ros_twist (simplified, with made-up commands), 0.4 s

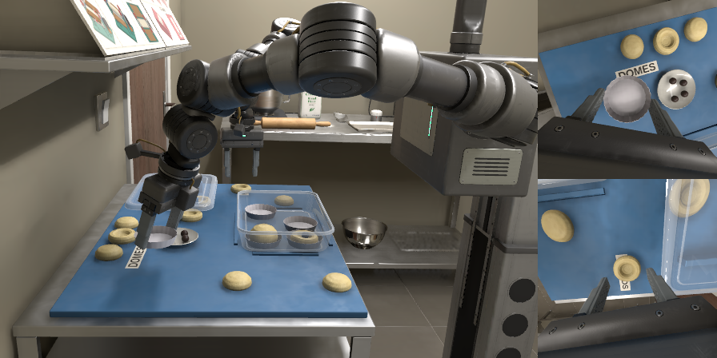R 525 -231 70, 0 0 -100, 99 14 0, 65. L 676 233 81, 30 -16 -94, -48 -88 0, 77. Base. Camera 531 1061 430, -6 -96 -28, -100 5 4

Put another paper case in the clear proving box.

right_twist: {linear: {x: 0.000, y: 0.000, z: 0.000}, angular: {x: 0.00, y: 0.00, z: 0.00}}
right_gripper: {position: 0.065}
left_twist: {linear: {x: -0.165, y: -0.157, z: 0.031}, angular: {x: 0.00, y: -0.01, z: -0.18}}
left_gripper: {position: 0.076}
cmd_vel: {linear: {x: 0.000, y: 0.000}, angular: {z: 0.000}}
